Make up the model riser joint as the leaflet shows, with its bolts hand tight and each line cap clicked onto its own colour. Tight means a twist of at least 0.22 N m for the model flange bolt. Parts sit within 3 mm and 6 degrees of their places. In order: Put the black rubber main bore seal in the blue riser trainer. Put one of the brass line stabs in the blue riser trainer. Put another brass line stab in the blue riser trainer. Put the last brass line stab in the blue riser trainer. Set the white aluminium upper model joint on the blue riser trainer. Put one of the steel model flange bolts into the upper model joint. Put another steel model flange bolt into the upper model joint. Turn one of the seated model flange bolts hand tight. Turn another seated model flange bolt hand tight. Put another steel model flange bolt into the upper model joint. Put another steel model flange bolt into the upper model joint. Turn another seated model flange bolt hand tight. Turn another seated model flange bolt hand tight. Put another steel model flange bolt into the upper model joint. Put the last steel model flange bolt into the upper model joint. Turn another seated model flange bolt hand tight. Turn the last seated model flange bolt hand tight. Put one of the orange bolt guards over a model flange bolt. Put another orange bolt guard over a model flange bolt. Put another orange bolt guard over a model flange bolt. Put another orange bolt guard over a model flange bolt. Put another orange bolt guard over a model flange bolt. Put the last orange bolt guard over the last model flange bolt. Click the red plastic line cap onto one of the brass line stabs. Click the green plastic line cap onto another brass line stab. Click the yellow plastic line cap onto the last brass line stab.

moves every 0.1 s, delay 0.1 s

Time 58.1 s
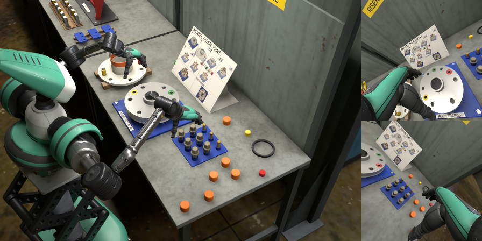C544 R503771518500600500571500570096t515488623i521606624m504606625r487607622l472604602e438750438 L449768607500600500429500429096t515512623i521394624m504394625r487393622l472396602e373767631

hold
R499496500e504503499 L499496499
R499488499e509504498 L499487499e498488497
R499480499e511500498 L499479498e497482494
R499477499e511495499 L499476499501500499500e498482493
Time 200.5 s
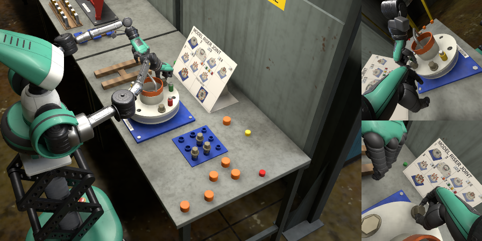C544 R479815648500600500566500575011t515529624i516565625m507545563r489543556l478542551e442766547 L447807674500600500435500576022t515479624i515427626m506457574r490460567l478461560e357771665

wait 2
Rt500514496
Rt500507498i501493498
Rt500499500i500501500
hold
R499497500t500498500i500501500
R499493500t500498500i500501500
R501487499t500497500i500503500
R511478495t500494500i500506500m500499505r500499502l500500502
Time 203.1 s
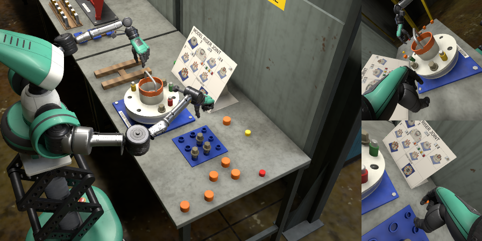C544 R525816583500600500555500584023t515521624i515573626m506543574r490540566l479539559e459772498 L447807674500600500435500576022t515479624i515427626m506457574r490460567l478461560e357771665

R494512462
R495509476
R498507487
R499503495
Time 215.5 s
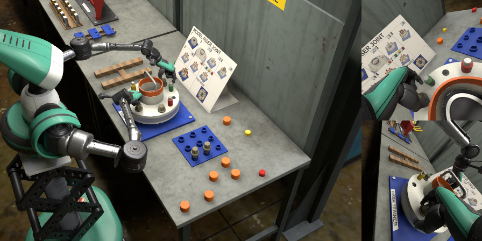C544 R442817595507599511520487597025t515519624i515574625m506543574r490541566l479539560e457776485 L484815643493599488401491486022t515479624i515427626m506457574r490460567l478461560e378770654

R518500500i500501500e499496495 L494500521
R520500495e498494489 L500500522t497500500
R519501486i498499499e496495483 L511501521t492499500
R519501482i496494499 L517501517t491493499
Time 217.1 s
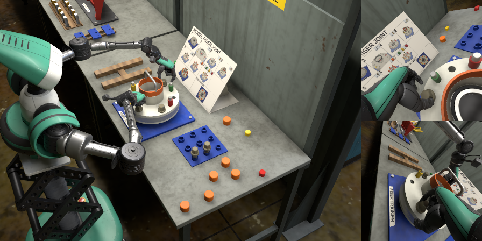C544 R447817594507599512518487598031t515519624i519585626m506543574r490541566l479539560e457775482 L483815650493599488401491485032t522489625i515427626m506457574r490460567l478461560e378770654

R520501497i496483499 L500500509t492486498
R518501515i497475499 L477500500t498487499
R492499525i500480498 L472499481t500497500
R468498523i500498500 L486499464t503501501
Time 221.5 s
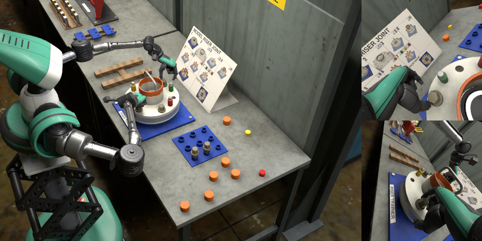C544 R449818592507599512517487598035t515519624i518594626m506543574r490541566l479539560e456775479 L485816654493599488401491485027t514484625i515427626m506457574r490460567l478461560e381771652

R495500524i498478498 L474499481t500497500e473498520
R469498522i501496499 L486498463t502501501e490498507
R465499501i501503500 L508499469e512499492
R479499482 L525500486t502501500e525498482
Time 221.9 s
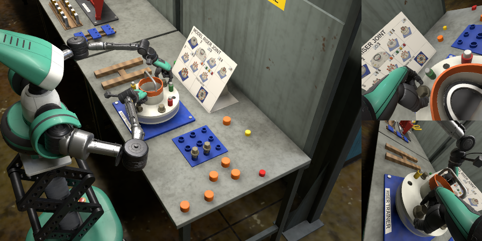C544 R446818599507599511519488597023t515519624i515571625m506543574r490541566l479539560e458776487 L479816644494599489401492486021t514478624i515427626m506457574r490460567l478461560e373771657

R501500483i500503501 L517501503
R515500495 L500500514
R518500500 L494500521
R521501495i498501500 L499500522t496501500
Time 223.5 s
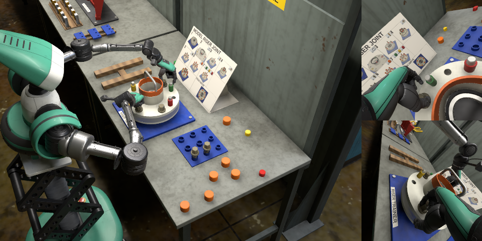C544 R445818594506599512518487597025t515519624i517574625m506543574r490541566l479539560e457776483 L483816646493599488401491486022t520479624i515427626m506457574r490460567l478461560e378772654

R520501486 L512501521t492499500
R521501483 L518501516t491492499
R526501498i494492499 L500501509t494487499e495497505
R530501516i492486499 L478501502t499490499
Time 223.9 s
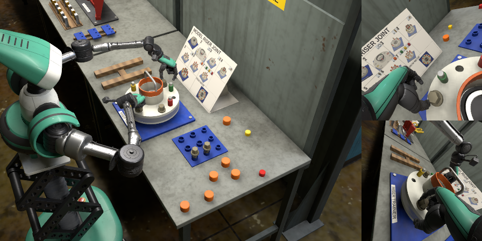C544 R447818592506599512516487598032t515519624i523588626m506543574r490541566l479539560e456775478 L485816654493599488401491485025t513482625i515427626m506457574r490460567l478461560e381771651

R512500520i492479498 L477501490t501498500
R483498518500505500500i499492499e505499522 L488499476500497500500t502501500
R481498510502523502500i501500500 L494498480501484502500
R491498504504539504500i501503501 L498499492502472504500
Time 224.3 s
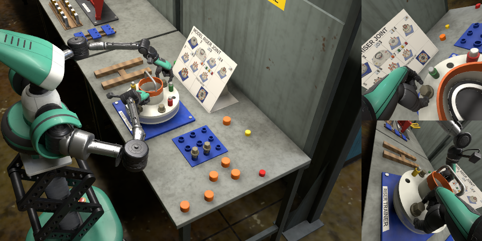C544 R450818598507599511525488596024t515519624i514572625m506543574r490541566l479539560e458775486 L479817648493599488402491481021t514478624i515427626m506457574r490460567l478461560e373771657

R499499501504530503500 L501499498501478503500t501501500
R501499501501512501500 L501500499
hold
hold
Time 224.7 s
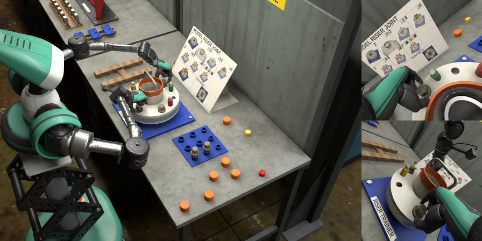C544 R448818599507599512556487582025t515519624i515575626m506543574r490541566l479539560e458778492 L479817647493599488410489457022t515479624i515427626m506457574r490460567l478461560e375770656

R499500499500500500500
R500500499
R500500500499489499500
R500501500497469496500
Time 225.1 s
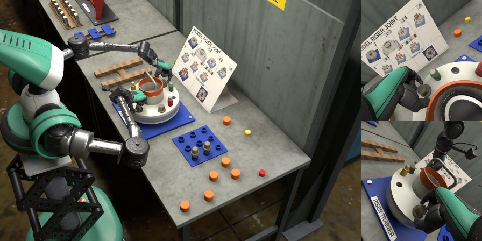C544 R448818599507599512554487583025t515519624i515575626m506543574r490541566l479539560e458778492 L478817647493599488410489458022t515479624i515427626m506457574r490460567l478461560e375770656

R501500499497464495500
R501499499499478497500
hold
hold
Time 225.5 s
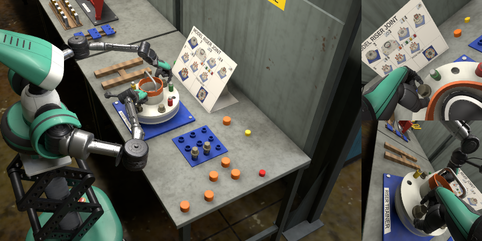C544 R448818599508599511519487597025t515519624i515575626m506543574r490541566l479539560e458776487 L478817647493599488410489458022t515479624i515427626m506457574r490460567l478461560e375770656

hold
R494500503e501497504
R488499504
R483499491
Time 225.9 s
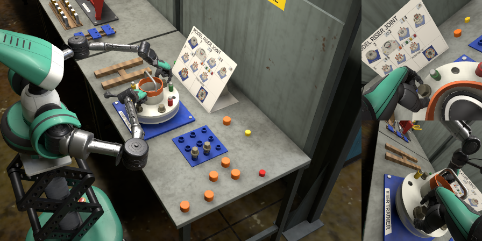C544 R447818600507599511519487597025t515519624i515575626m506543574r490541566l479539560e458775488 L478816647493599488410489458022t515479624i515427626m506457574r490460567l478461560e375770656

R485500478
R499500483
R514500496
R519500499
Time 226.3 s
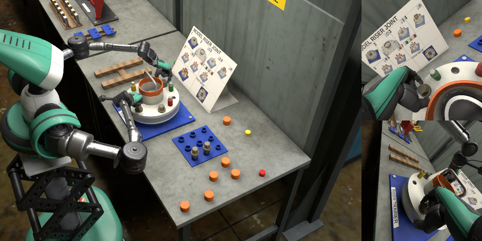C544 R444818594507599512519487597025t515519624i516575626m506543574r490541566l479539560e457775483 L478816647493599488410489458022t515479624i515427626m506457574r490460567l478461560e375770656

R519500494
R517500485 L501500500
R514500481i497490499
R515500496i498483499
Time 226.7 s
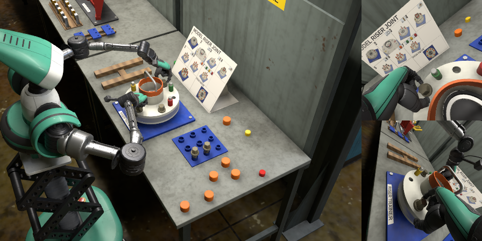C544 R449818592507599512519487597033t515519624i516591626m506543574r490541566l479539560e456775480 L478817648493599488410488458022t515479624i515427626m506457574r490460567l478461560e374770657

R514500515i500476499
R498499523i501482498
R482499520500503500500i500497500e505501522
R482500511501521502500i500504501e503504520
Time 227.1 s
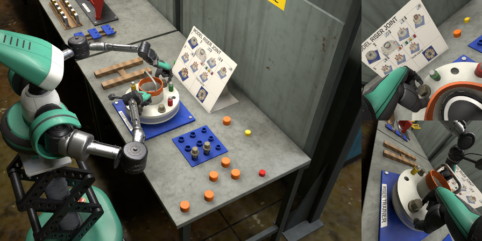C544 R452818597507599511520487597023t515519624i515569624m506543574r490541566l479539560e457775484 L479816647493599488410489458022t515479624i515427626m506457574r490460567l478461560e375770656

R492499504503538505500i500505501e502509521
R498498500504531504500i500504500e501507515
R500499500502513501500
R501499500
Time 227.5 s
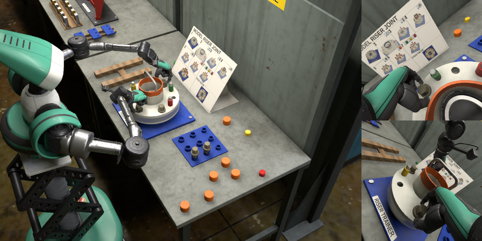C544 R448818599506599512555487582025t515519624i515574625m506543574r490541566l479539560e458778492 L478817647493599488410489458022t515479624i515427626m506457574r490460567l478461560e375770656

hold
Rt500502500i500498500 L500500500500498500500t500498500i500503500
R499500500500497499500t500508500i500493500 L500500500501483502500t500493500i500508500
R500500500500493499500t500512500i500489500 L500500499503467504500t500489500i500512500e515491489
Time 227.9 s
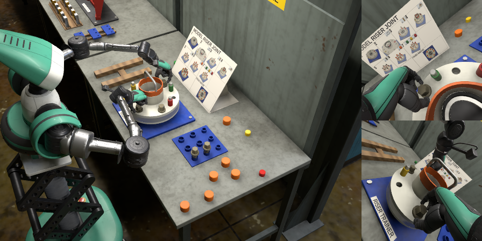C544 R448818599507599511555487582024t515520624i515574625m506543574r490541566l479539560e458778492 L478817648493599488412488454021t515478624i515428626m506457574r490460567l478461560e375770656

R500500499t500511500i500489500 L500499499503473503500t500489500i500511500
Rt500504500i500494500 Lt501497499i501506498r500500499l501500499
Rt501506498i502490497m500500499r500500498l500500499 L499500500500499501500t502487495i503517493m500500498r500500497l501499498
R499500500499501500500t502517494i504479492m500500497r500500497l500500498 Lt503476490i504527488m500500497l501500497
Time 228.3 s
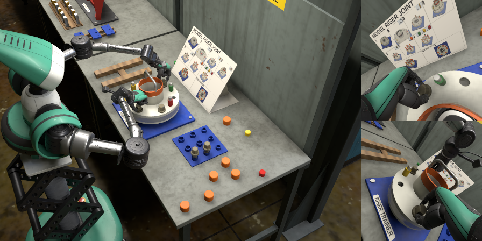C544 R449818599507599512550486585012t515529624i515567626m506543574r490541566l479539560e458777491 L479817647493599489429487430011t515472624i515433626m506457574r490460566l479461559e379767653

R499500500500502500500t503527489i505470487l501500497 L499499499500502500500t503473489i504529488m500500497r500500497l501500497
R499499499500502500500i505472488m500500497r500500497 L499499499500503499500t503471489i506530488m500500497r500500497l501500497
R498499500501506501500t504530488i503470487m500500497r500500497l501501497 L499498499499509499500m500500497r500500497
R498499500502512501500m500500497 L499499499498516498500i503530487m500500497r500500497l500500498
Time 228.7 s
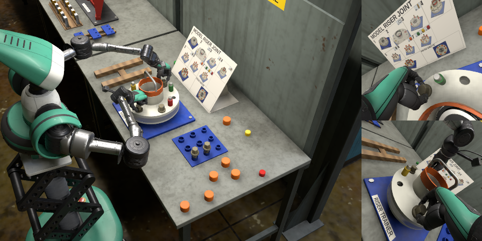C544 R448818599507599511553487584009t512531623i516565625m507543571r490541563l479539557e458777492 L479817647493599489427487433009t515470624i516435625m506457570r490460562l479461556e379768654

R500499499502516501500t507529488m500500497r500500497l500500498 L499499500498519498500m500500497r500500497l500500498
R499499499502516501500m500500497l500500498 L499499499499520498500
R499499499502516502500 L499499499499520497500t502472488m500500497r500499497l500499498
R499499499501515502500t509528489m500500497r500501497l500501498 L499499499498520497500
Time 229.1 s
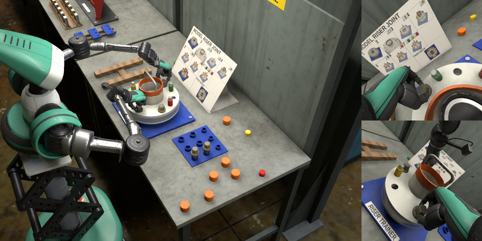C544 R448818599507599512570487570009t511531623i516566625m507543567r490541560l479539554e458779496 L478817648493599489411488456009t518470624i515435625m506457566r490460559l479461553e375769656

R499499499501515501500 L499499499498519498500
R499499499501515501500t511528488m500501497e500499514 L500499499499518498500t500473489m500499498r499499499l500499499
R499499499501514502500 L500498500499518498500
R499499498501514502500t513528488r500501499l500501499 L500498500498517497500t497473489m500499499r500499499l500499499
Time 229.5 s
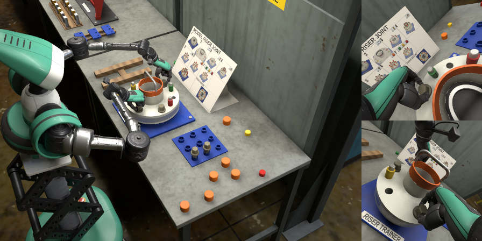C544 R448818600507599511584488553008t510531623i517565625m507544564r490541557l479540552e458781502 L478817648493599489402491482009t520469624i515435625m506456564r490459557l478459552e373771657

R499499498501514501500 L500499500498517498500
R499498499501514501500 L500499500499516498500t494472489r500499499e502502498
R499498499501513501500t515528489m500501500r500501499l500501500 L500499500499515498500
R499499498501512501500 L500499501499515498500
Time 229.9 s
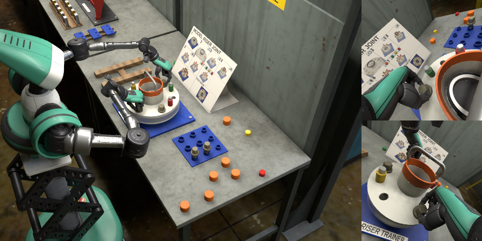C544 R448818600507599512592489537008t508532623i518565625m507544563r490542556l478541551e457782507 L479817648493599489400494506009t523469624i515436625m506456563r490458556l478459551e373773657

R499499498501511501500t518528488 L500499501499514498500t491472488
R499499498501511502500 L500499500499513499500
R499499498500510502500 L500499500499512499500t488472488i506530486
R499499498500508501500t520528488 L500499500499510499500
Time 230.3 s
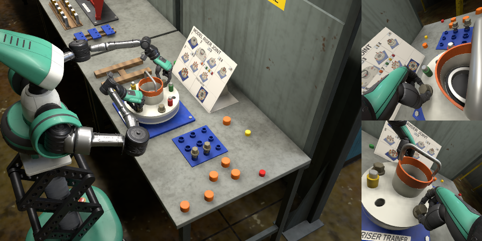C544 R449818600507599512597491523008t508532623i518565625m507545563r490543556l478542551e456783511 L479817648493599488403496525008t525469624i515436625m506456563r490457556l478458551e375774655

R499499498500506500500 L500499500500506499500t486472488
hold
Rt522529487 Lt484472488
hold
R498499499500501500500t515524491i501474489 Lt490476491i505525490
R499498499500497500500t507509498i499490497 L499498500500497500500t495491498i502510498
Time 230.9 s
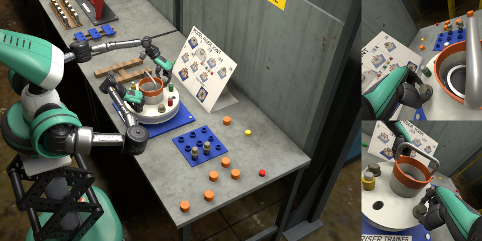C544 R449818600507599512598491517008t508532623i519565625m507545563r490543556l478542551e456784513 L479817648493599488405497531009t525470624i515436625m506456563r490457556l478458551e377775654

R499498498500492500500t500499500i501500500 L499498500500493500500t500501500i499500500
R499497497500491500500t501499500i501501500 L499498502500490500500i495497500
R499497498500491500500t500498500i501501500 L499498503500490500500t503501499i498497499
R500494500500491500500t500497500i500501500 L499497502500490500500t500501499i499499499e494493506
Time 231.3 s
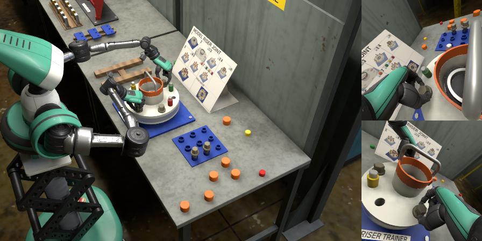C544 R448818599506599513596491526011t508531623i519569626m507545563r490543556l478542551e456783510 L479816648495599488403497523012t525472624i516434626m506455563r490457556l478458551e375775656

R501489499500491500500t501494500i501503500m500500501r500500501l500500501e504491490 L499494500500491500500t499505500i500495500m500500501r500500501l500500501
R510485491499491500500t504492501i499506500m500499505r500497503l501498503e505487480 L499489500500494500500t493508501i499494501m500501505r500500503l500500503
R522483482498491501500t505493501i497504499m500498507r500498506l501497504 L500485499t492506501m500500506r500501503l500501503
R535486472498491501500t505496501i497501499m500498508r500499504l500499504 L500478500t493503500i500498500m500500506r500502507l501502505
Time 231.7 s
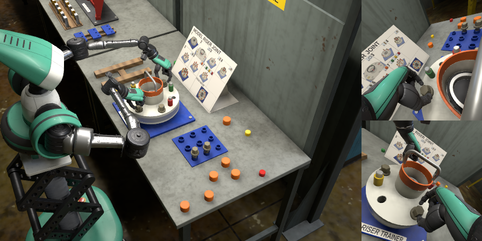C544 R450814598504599512592491539018t509525623i519572626m507545565r490542557l478541552e458780504 L479814649496599487401498510019t524476624i515429625m506456565r490458557l478459552e373772658

R543493465498489501500t503498501i498499500m500500506r500500503l500500503 L499472500t495500500m500500506l500501503
R546497461497488500500r500500502l500500503 L497468500m500501504r500500504l500500503
R546498461497488500500t501500500m500500502 L494468501501501500500m500500503r500500502l500500502
R546498462497488500500t501500500r500500502e488489455 L491468503502502500500m500500502r500500502
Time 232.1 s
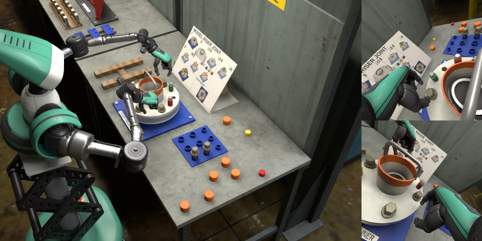C544 R466810584501600509585494553023t514521624i516573625m507544573r490541562l478540557e457777483 L478803649496599487401497510022t516479624i515427625m506457572r490460564l478460557e373768658

R546499462497488500500r500500502l500500502 L489469504502503500500
R546500462498488500500 L486471505502504500500l501500501
R546501462498488500500r500500502l501500501 L483472505502505499500
R546502462497488500500 L480475506503506499500
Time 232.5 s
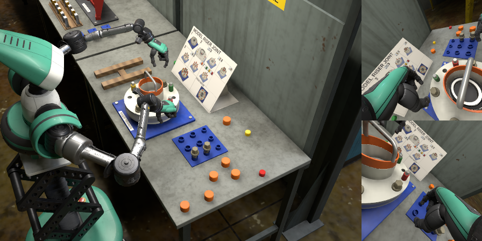C544 R486810568500600506574496567022t515521624i516573626m507543574r490541565l478540559e452773466 L474790650496599490401498514022t515479624i515427625m506457574r490460566l478460558e370763659

R545504462497488500500 L477477507504506499500l500501501
R545509463497488500500 L475479508504506499500
R543514464497488499500 L475482508503507499500e480493508
R534519471498490499500 L478485507503506499500
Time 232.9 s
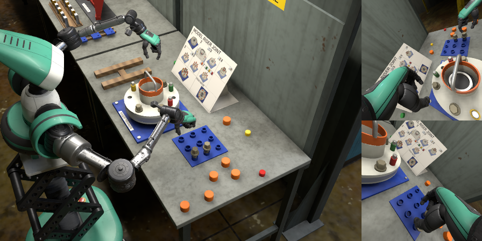C544 R505812552498600502561499579022t515521624i516573626m507543574r490541566l479540559e448773460 L464780653498600496403499522022t515479624i515427625m506457574r490460566l479461559e363761663

R524522479498493499500 L481489506503505499500
R513519488499496499500 L487496504
R506513495 L493500503500502500500
R502506499 L497502501
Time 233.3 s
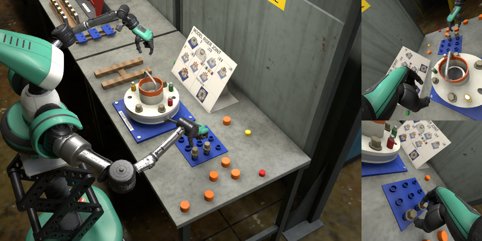C544 R516820543499600500552500586022t515521624i516573626m507543574r490541566l479540559e448775461 L456776656500600500404500529022t515479624i515427625m506457574r490460566l479461560e356759665

R500502500
hold
hold
hold
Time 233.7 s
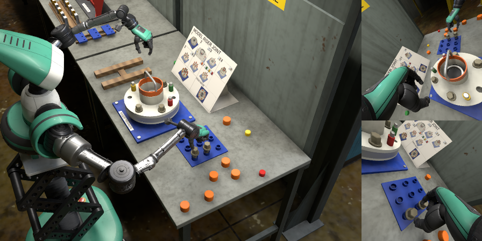C544 R517821542500600500552500586022t515521624i516573626m507543574r490541566l479540559e448775461 L456777656499600500405500530022t515479624i515427625m506457574r490460566l479461560e356760666

R499508501
R498516501
R497520501
R498518500e500501500
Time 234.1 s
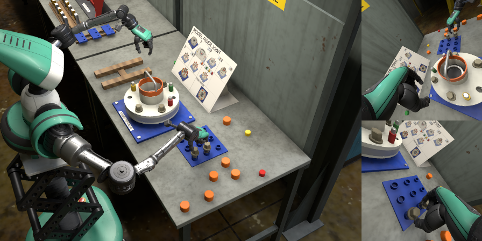C544 R516826543500600500552500586022t515521624i516573626m507543574r490541566l479540559e448776461 L456777656499600500405500530022t515479624i515427625m506457574r490460566l479461560e356760666

R499515500
R500509500
hold
hold
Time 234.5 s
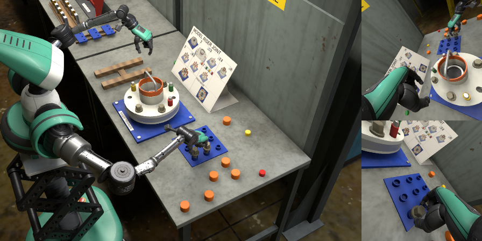C544 R516831543500600500552500586022t515521624i516573626m507543574r490541566l479540559e448777461 L456776656499600500405500530022t515479624i515427625m506457574r490460566l479461560e356760666

hold
R500500499t500505500i499494500
R500501499t500511500i500489500
R500501500t500503499i500496499
R500501500t501509498i501491497m500500498r500500498l500500498
